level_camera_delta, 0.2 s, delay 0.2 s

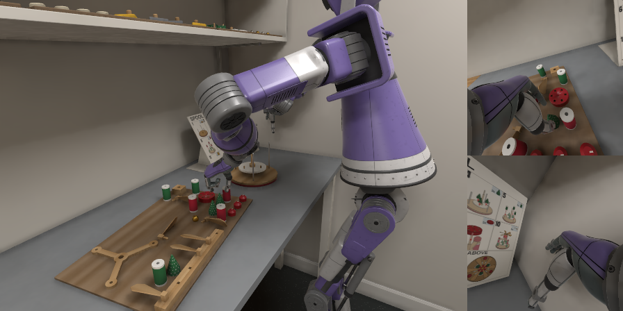R 184 329 1429, -5 91 42, -12 -42 90, 96, tips 15 -12 123, 21 106 124, 4 106 125, -13 107 122. L -69 424 866, 4 98 20, 99 0 -16, 23, tips 15 -20 124, 15 -73 125, 6 -44 74, -10 -41 66. Base. Camera 501, -1 33 94, 100 4 0

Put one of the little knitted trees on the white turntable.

R500500500t500500500i500500500r500500500 L500522498500500500501t500501501i500499501m500500501r500500500 B500500500
